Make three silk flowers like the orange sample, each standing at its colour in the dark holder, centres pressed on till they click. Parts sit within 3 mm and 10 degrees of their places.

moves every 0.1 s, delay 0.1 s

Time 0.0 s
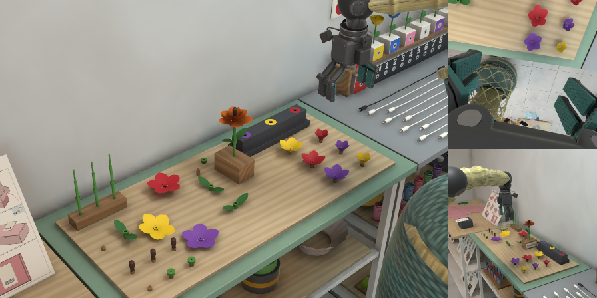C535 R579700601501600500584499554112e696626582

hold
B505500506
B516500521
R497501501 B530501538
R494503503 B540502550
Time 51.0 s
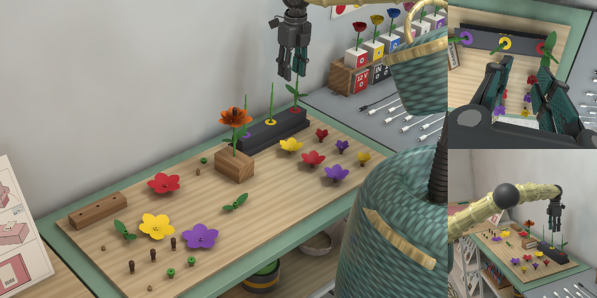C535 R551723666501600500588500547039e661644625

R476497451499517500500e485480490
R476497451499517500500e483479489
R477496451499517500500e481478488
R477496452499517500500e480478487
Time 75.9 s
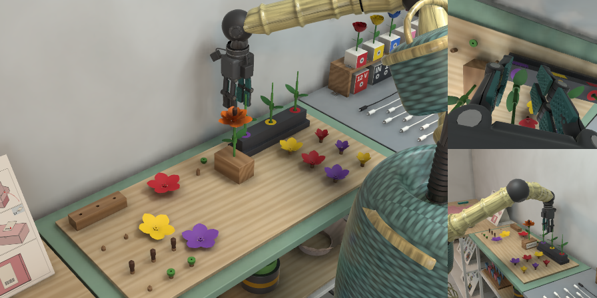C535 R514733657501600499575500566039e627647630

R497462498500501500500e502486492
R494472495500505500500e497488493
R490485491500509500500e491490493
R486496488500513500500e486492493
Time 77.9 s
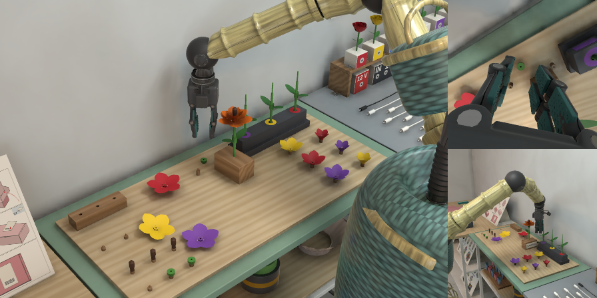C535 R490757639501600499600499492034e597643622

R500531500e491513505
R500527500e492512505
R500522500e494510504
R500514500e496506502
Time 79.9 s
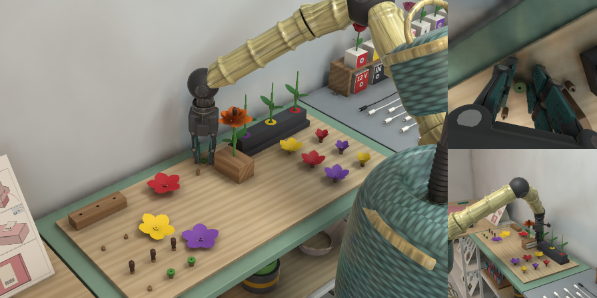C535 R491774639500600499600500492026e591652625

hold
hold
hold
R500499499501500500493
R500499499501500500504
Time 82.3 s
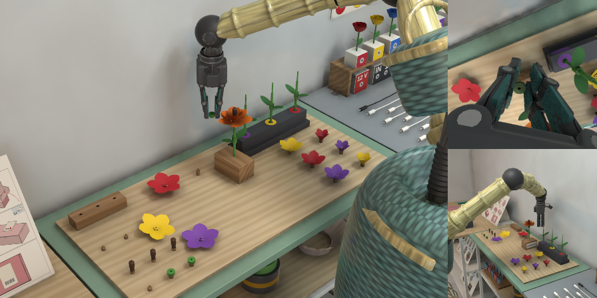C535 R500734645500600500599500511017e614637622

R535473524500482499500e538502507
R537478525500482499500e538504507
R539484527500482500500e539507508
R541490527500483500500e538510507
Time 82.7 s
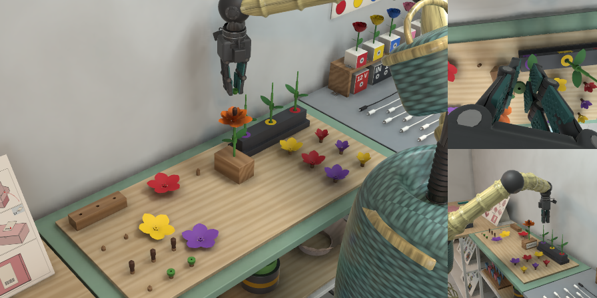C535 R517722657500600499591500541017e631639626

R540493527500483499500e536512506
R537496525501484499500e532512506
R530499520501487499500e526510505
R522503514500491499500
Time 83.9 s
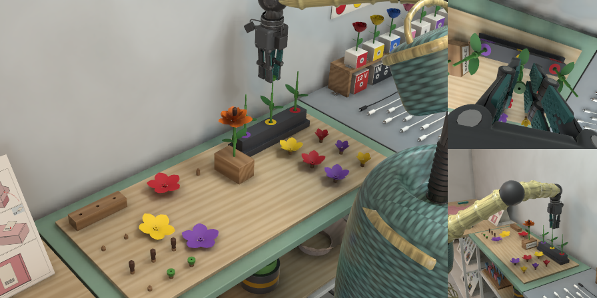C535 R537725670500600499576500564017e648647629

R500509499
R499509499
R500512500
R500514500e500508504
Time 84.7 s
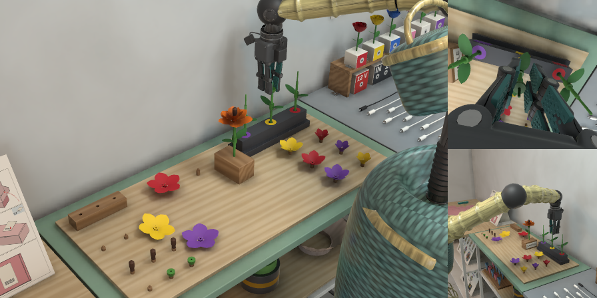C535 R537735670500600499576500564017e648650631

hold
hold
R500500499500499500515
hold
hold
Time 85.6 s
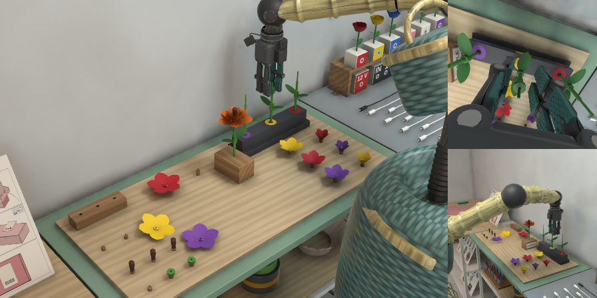C535 R537733670500600499576500565032e648650631

R499473496e502492495
R497472492500500500497e501491495
R493479484e499490495
R490488474e497490494
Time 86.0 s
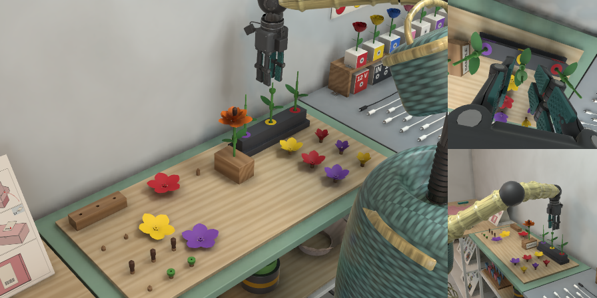C535 R536722667500600499576501565029e648646629

R486492462e494488493
R483493454e491486492
R481493450e489485492
R480493449e487485491
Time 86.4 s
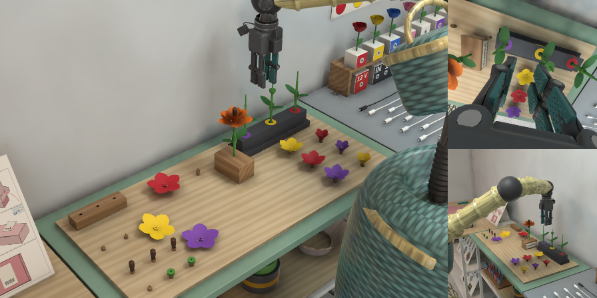C535 R530720651500600500576500565029e645640625

R480492448e485484490
R481493447e484485490
R481496448e482485490
R480500448e479486490
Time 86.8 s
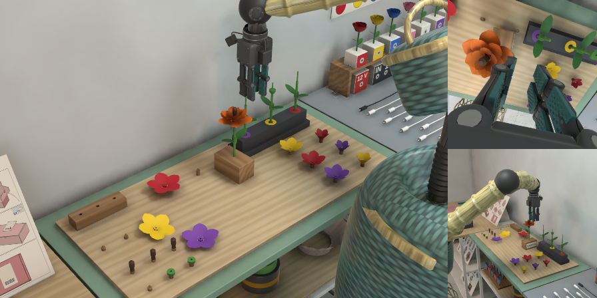C535 R521717626500600500576500565029e638632620

R480506449e476488491
R481511450e474490491
R482517451e472492492
R482522452e469494492
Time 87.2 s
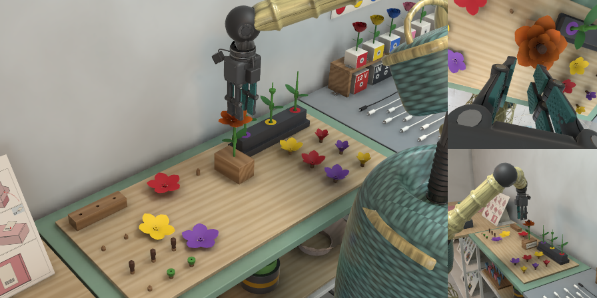C535 R513721604501600500576499565029e626627616

R482525453e467495492
R482526454e465496491
R482526454e463497490
R482525454e461498488
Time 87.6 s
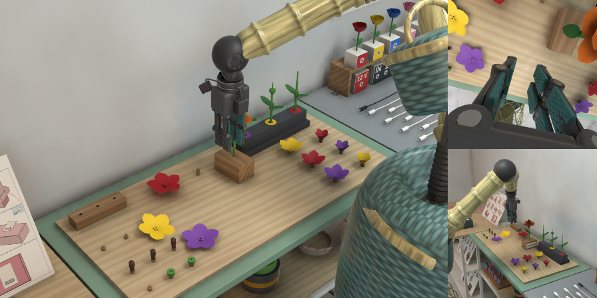C535 R506731586501600500576499565029e611625611

R482525454e460498486
R483526453e459500484
R482525454e458501483
R482525454e457502481
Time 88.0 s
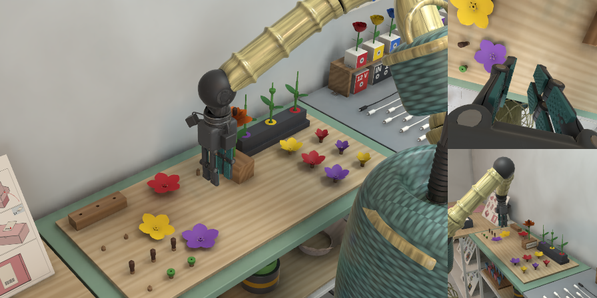C535 R499742566501600500576499565029e592624604

R482525454e456503479
R482525454e456504477
R482525455e457505475
R483525456e459507474
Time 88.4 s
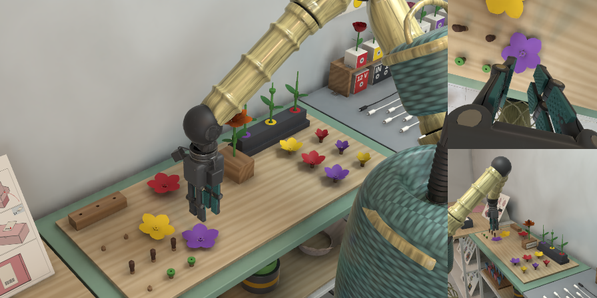C535 R490754544501600500576499565029e573625593

R486522464e466508478
R490521473
R494519484
R497517493
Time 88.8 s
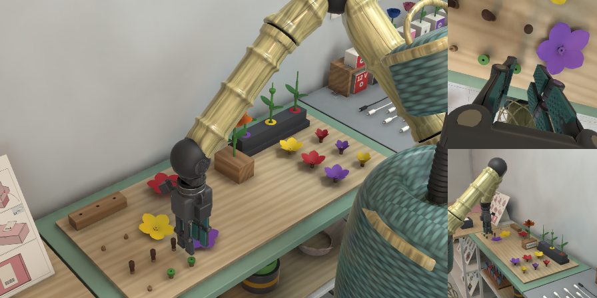C535 R486764532501600500576500565029e560628585

R499510498
hold
hold
hold
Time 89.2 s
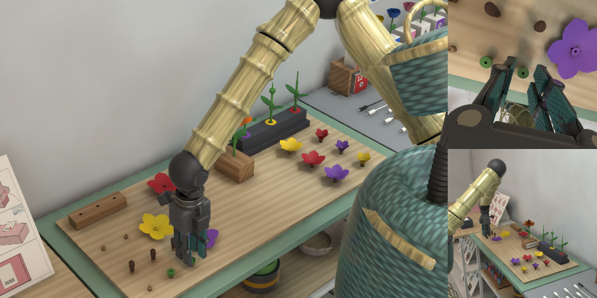C535 R485766531500600500576500565029e559629584

hold
R500506501
R500512501e493507502
R500513500
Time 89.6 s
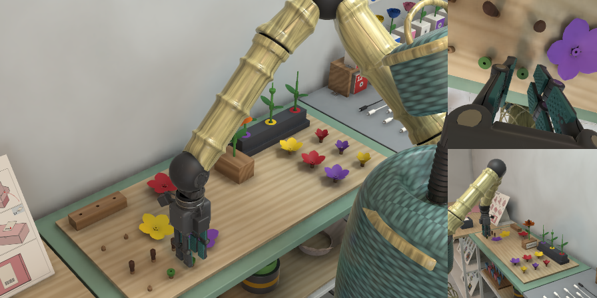C535 R485769532500600500576500565029e557630585

R500511500
hold
R500501500
R500500500500501500493
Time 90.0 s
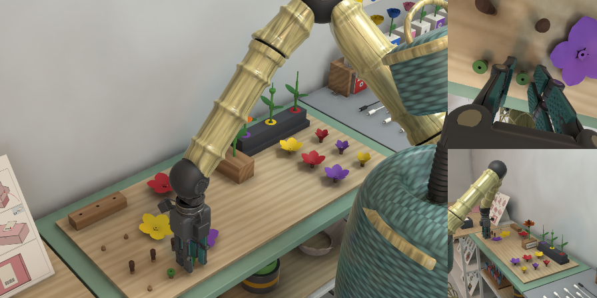C535 R485772531500600499576500565029e556632584

hold
hold
hold
R500500500500500500485
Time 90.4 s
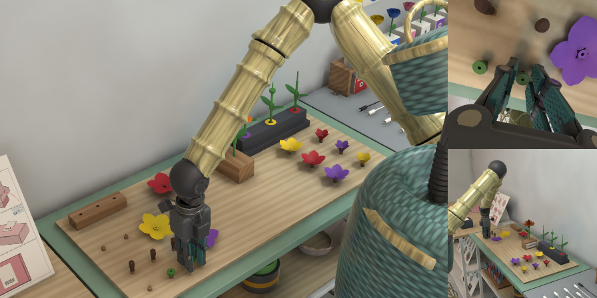C535 R485772531500600499576500565022e556631584

hold
hold
hold
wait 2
R500489501
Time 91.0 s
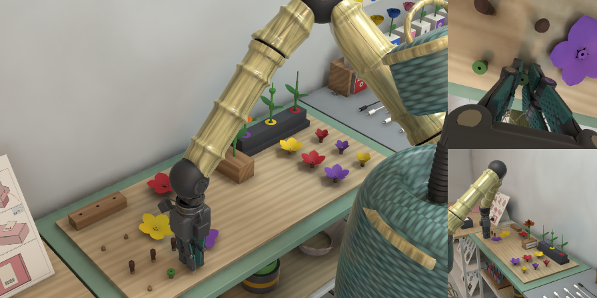C535 R485772531500600499576500565012e556632584

R501479502
R505476509e520492511
R510478517
R514478529
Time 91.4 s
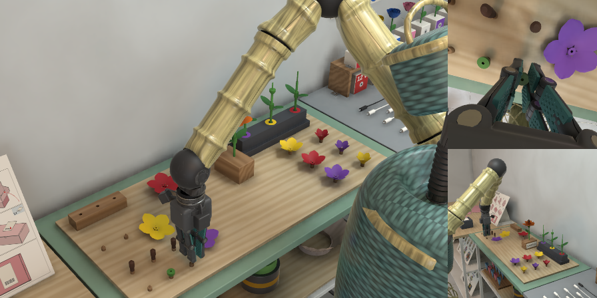C535 R487764534500600500576500565012e564628588

R517478537e537493525
R520478541e542496529
R521477544e545496526
R522476545e546496524
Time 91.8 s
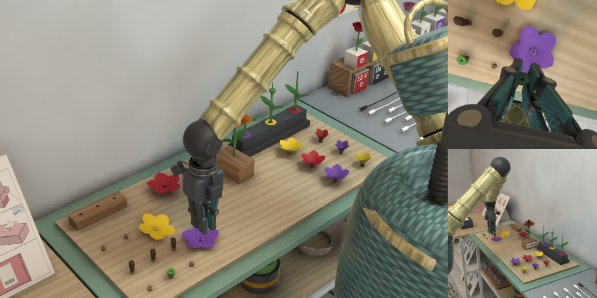C535 R496753553500600499576501565012e583625600

R522475544e546497522
R521476544e545498519
R521476545e545500517
R522476545e545502516
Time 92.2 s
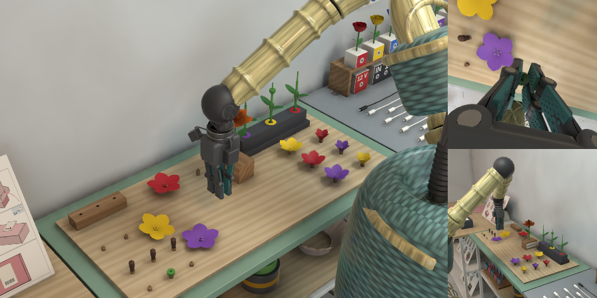C535 R505742573500600499576501565012e603624609

R522476544e544503514
R521476544e542504512
R521476545e541505510
R521476545e539505509
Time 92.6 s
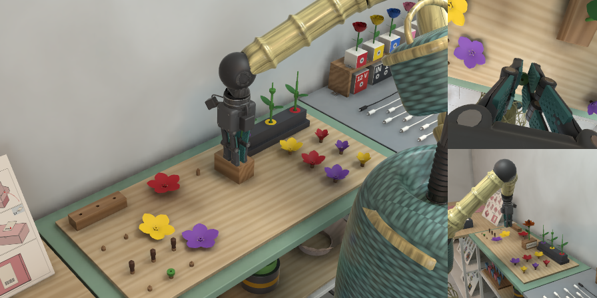C535 R514733590500600499576501565012e623626615

R521477545e537506508
R521479546e535508507
R522483547e533510507
R523489549e530511507
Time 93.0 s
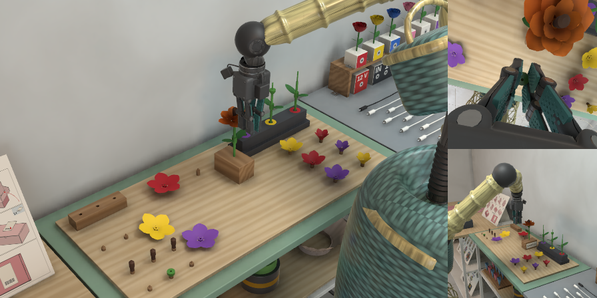C535 R524723612500600499576501565012e640631619

R523493550e528513507
R523496550e525515508
R523498550e523514507
R523499550e521514507
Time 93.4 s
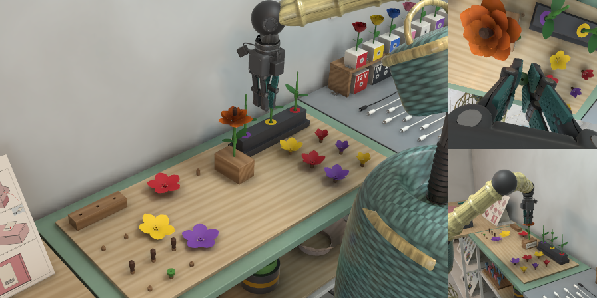C535 R534721631500600498576501565012e652637622

R524499550e520514506
R524499550e517514505
R523498550e515513505
R523498550e513513505
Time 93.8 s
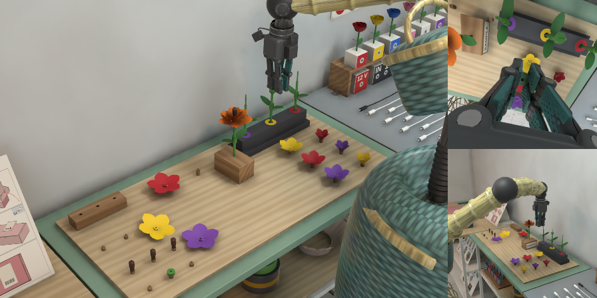C535 R544720653500600498576501565012e660644625

R523498549e510512505
R522499548e508511504
R521499546e505509504
R517501537e503508504
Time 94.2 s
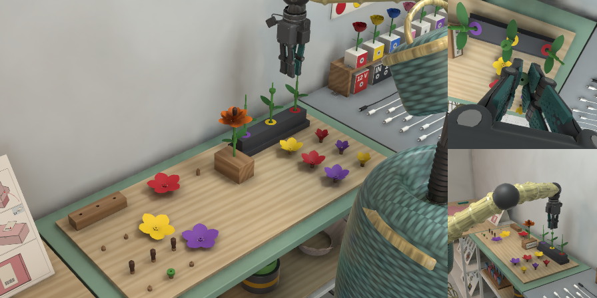C535 R555720676500600498576501565012e664649627

R513504528e502507504
R507509517e500506503
R503512508e500505503
R500509502
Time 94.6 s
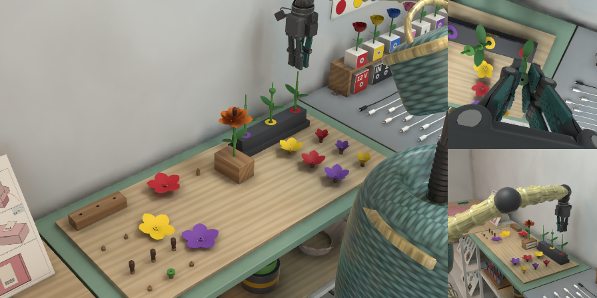C535 R559724685500600499576501564012e665652629

R499503499501499500500
hold
hold
R500502500
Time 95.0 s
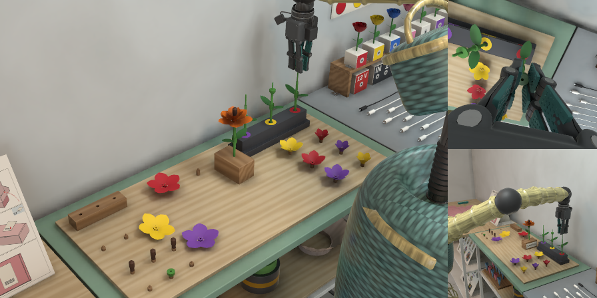C535 R559725684500600499576500565012e665652629

R500506500
R500509499
R500510499
R500512499
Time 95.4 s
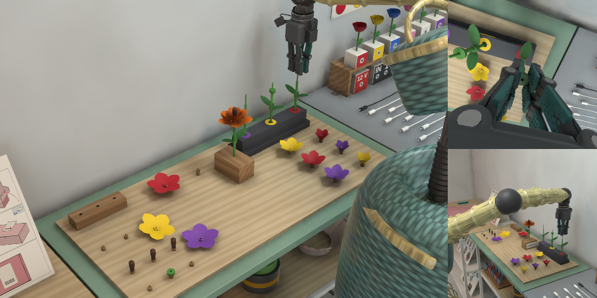C535 R559728684500600499576500565012e665653629

R500514499
R499514500
R499511500
R500506499e501505502
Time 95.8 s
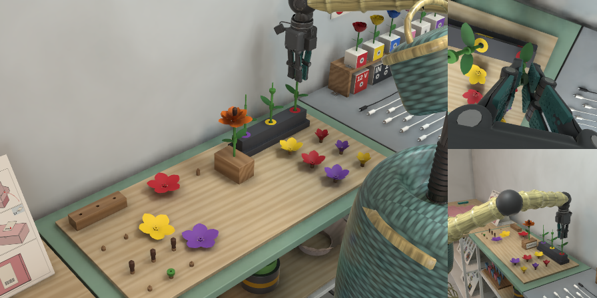C535 R559734685501600499576500565012e664654630

hold
hold
hold
R499499499500501500516
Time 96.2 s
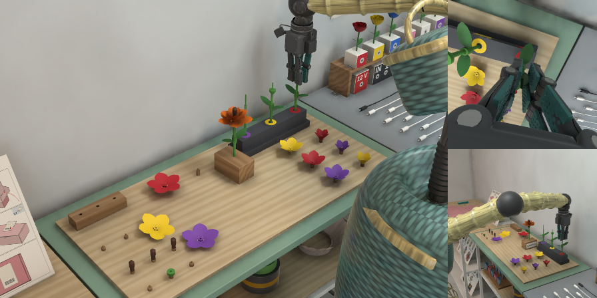C535 R560735685500600499576500565012e665655631

hold
R500500499500500500500
hold
hold
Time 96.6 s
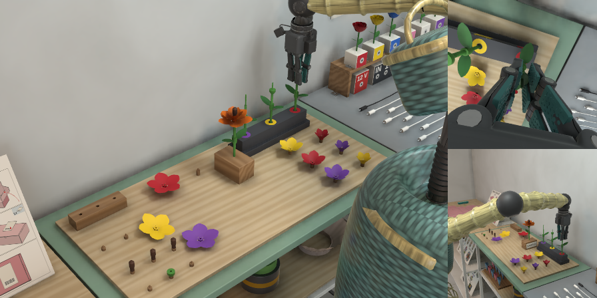C535 R560735684500600499576500565028e665655631

hold
R499497500
R499489500
R500479499
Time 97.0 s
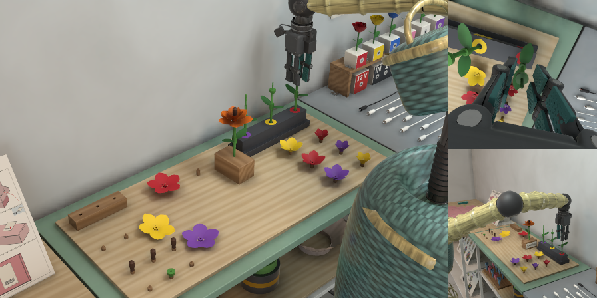C535 R559732685500600499576500565028e665655630

R499473496
R497472493500500500506e500491495
R492480485e498492496
R487489477e496492497
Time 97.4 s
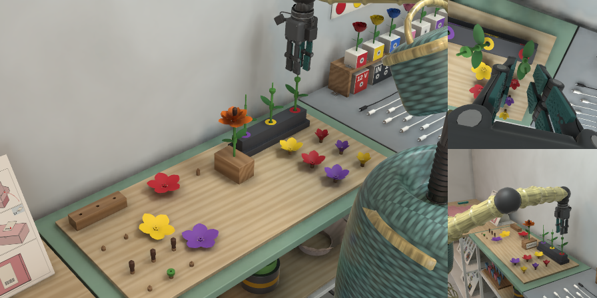C535 R557722680500600499576500565034e665651628

R480494466e493490496
R476496458e491489496
R475496454e489487495
R474495453e486485495
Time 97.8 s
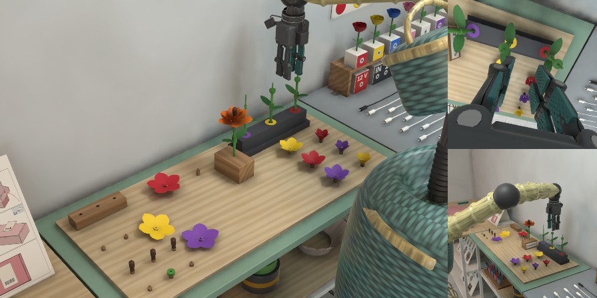C535 R549721665500600500576500565034e661646626

R474496452e484486495
R473496451e483485494
R474496451e481485493
R473495452e479485493
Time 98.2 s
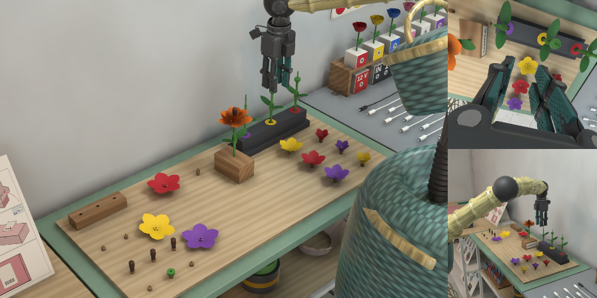C535 R537719644501600500576500565034e653639623

R473496452e477485493
R473497452e475484492
R474500452e473485492
R474502452e471487492
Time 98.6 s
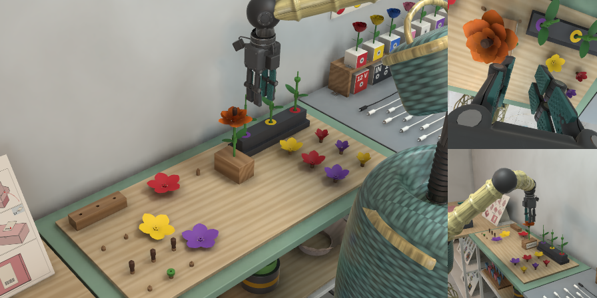C535 R526718623501600500576499565034e642631619

R473507452e469488491
R474511454e467490491
R474515454e465491492
R475518455e463493492
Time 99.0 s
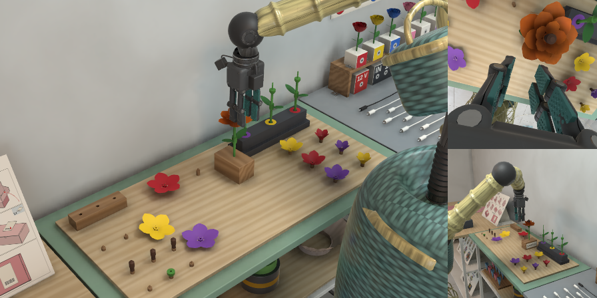C535 R515722603501600500576499565034e628626615

R475521455e462495491
R475521456e460496489
R476521456e459497488
R476522456e458498487
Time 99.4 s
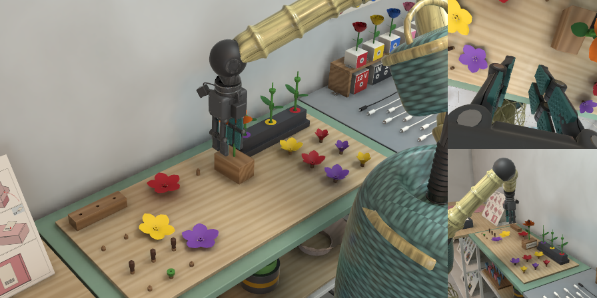C535 R504731584501600500576499565034e610624610

R475522456e457499485
R475522457e456500484
R475522457e456502482
R475521456e456503480
